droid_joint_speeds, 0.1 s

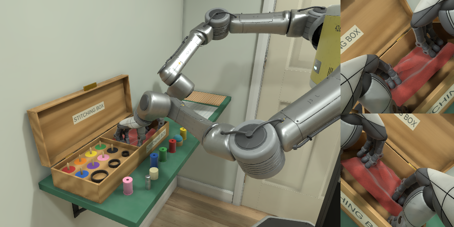R joints 88 25 -107 74 -127 51 -84, 708 -22 23, 5 0 -100, 100 -7 5, 33, tips 15 27 134, 25 75 135, 6 76 135, -12 76 131. L joints 46 31 -52 84 36 -55 30, 749 103 23, 5 -2 -100, -89 46 -5, 46, tips 14 -20 134, 25 -82 135, 6 -83 135, -12 -80 132. Torso joints 741. Base. Camera 490 875 498, 14 -91 -39, -99 -17 3

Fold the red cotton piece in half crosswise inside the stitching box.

[0.00, 0.00, 0.00, 0.01, 0.00, 0.00, 0.00, 0.67, 0.000, 0.000, 0.000, 0.000, 0.000, 0.000, 0.000, 0.000, 0.000, 0.000, 0.000, 0.000, -0.01, 0.01, 0.00, 0.02, -0.01, -0.01, 0.01, 0.77, 0.003, -0.045, -0.012, -0.001, 0.027, -0.005, 0.001, 0.016, -0.005, 0.000, 0.000, 0.000, 0.000, 0.000, 0.000, 0.00]
